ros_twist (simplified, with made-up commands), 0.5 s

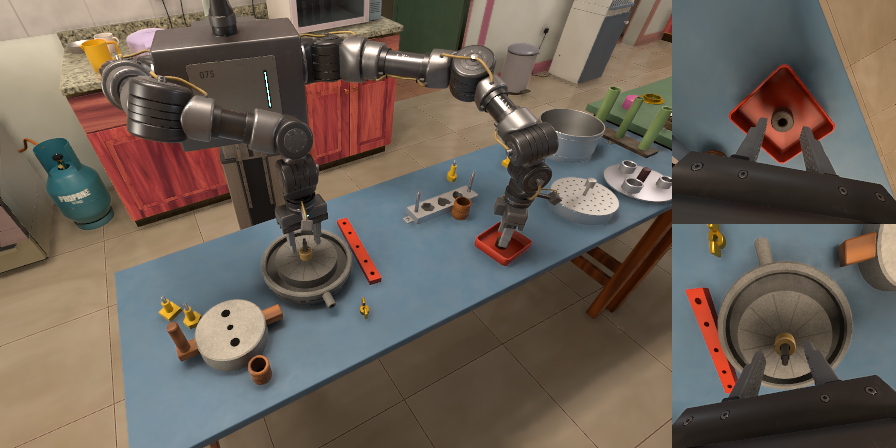R 462 90 109, 0 0 -100, 20 -98 0, 53. L 526 617 46, 0 0 -100, 84 -54 0, 46. Base. Camera 1101 12 762, -71 17 -68, 26 97 -2

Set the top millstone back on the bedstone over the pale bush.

right_twist: {linear: {x: 0.067, y: -0.117, z: 0.129}, angular: {x: 0.00, y: 0.00, z: 0.00}}
right_gripper: {position: 0.053}
left_twist: {linear: {x: 0.020, y: -0.186, z: 0.087}, angular: {x: 0.01, y: 0.00, z: 0.25}}
left_gripper: {position: 0.056}
cmd_vel: {linear: {x: 0.000, y: 0.000}, angular: {z: 0.000}}
